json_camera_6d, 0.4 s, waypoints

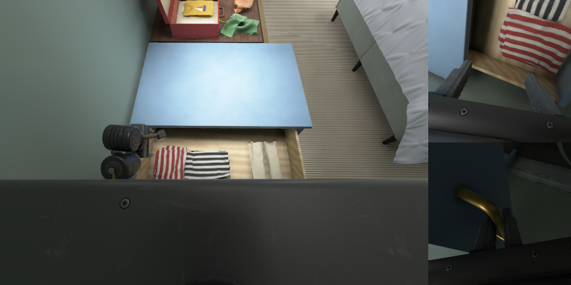R 56 277 799, -57 -23 79, 0 96 28, 12. L -250 1 686, 0 6 100, -1 100 -6, 80. Base. Head 0 66. Camera 1548, 0 -41 -91
{"right": {"position": [0.056, 0.277, 0.799], "rotation": [0.824, -0.161, 0.544, 0.001, 0.959, 0.283], "gripper": 0.012}, "left": {"position": [-0.250, 0.001, 0.686], "rotation": [1.000, 0.008, 0.002, -0.008, 0.998, -0.064], "gripper": 0.080}, "base": [0.000, 0.000, 0.000], "head": [-0.002, 1.153]}

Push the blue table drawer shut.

{"right": {"position": [0.058, 0.126, 0.866], "rotation": [0.891, -0.207, 0.405, -0.009, 0.882, 0.471], "gripper": 0.000}, "left": {"position": [-0.250, 0.000, 0.688], "rotation": [1.000, 0.008, 0.001, -0.008, 0.998, -0.067], "gripper": 0.080}, "base": [0.000, 0.000, 0.000], "head": [-0.002, 1.153]}
